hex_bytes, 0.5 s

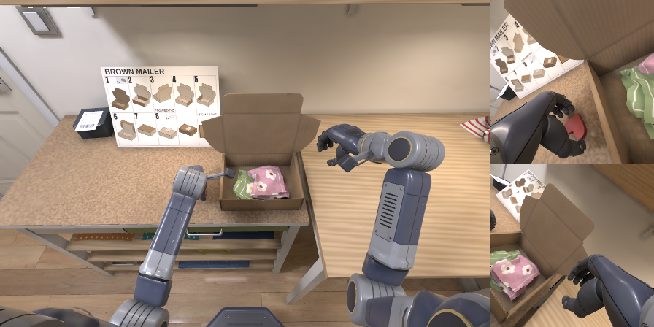R 225 472 411, -9 97 23, -34 -24 91, 30, tips 14 24 124, 21 69 125, 4 69 126, -13 70 121, -28 72 109. L -149 651 414, 0 100 1, 29 1 -96, 60, tips 15 -10 125, 21 -85 126, 4 -86 125, -12 -85 122, -27 -85 110. Base. Head 0 51. Camera 1479, 0 78 63, 100 0 0

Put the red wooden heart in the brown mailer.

8017FC7FD800800800AFB8008008008008008008008008008008008008008008007FD80A87E80080080072C7FF8008017FF82D8008018348018018378008008067FF800800800800800
